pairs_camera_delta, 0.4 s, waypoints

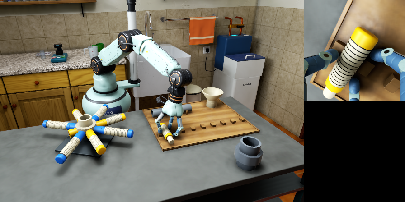R 74 134 1006, -18 91 38, 95 5 32, 57, tips 0 -36 147, 31 18 147, -31 18 146. Base. Camera 594, -2 -90 -44

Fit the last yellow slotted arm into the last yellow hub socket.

position x=-1 y=+1 z=+0 rotation rx=-0.5 ry=-0.9 rz=+2.0 grip=-26 thumb thumb_x=+0 thumb_y=+14 thumb_z=+0 index index_x=-11 index_y=-6 index_z=+0 middle middle_x=+11 middle_y=-7 middle_z=+0 | base forward=+0 left=+0 turn_left=+0.0
